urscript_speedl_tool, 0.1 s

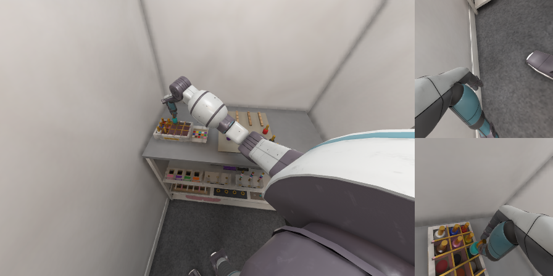R -216 556 700, -2 100 2, -60 -2 80, 2, tips 21 41 153, 24 71 155, 9 56 79. L -334 1269 -233, 4 84 -54, 37 -51 -78, 119, tips 22 14 152, 30 -130 154, 6 -130 154. Base. Head -32 49. Camera 1541, 0 75 66, 100 0 0

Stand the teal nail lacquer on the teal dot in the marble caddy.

speedl(in_tool([0.005, -0.010, 0.020, 0.00, 0.00, 0.00]), a=5) # right
rq_move(255) # right
set_thumb([0.000, 0.000, 0.000]) # right
set_index([0.000, 0.000, 0.000]) # right
set_middle([0.000, 0.000, 0.000]) # right
speedl(in_tool([0.000, 0.000, 0.000, 0.00, 0.00, 0.00]), a=5) # left
rq_move(0) # left
set_thumb([0.000, 0.000, 0.000]) # left
set_index([0.000, 0.000, 0.000]) # left
set_middle([0.000, 0.000, 0.000]) # left
set_base([0.000, 0.000, 0.00])
set_head([0.00, 0.00])
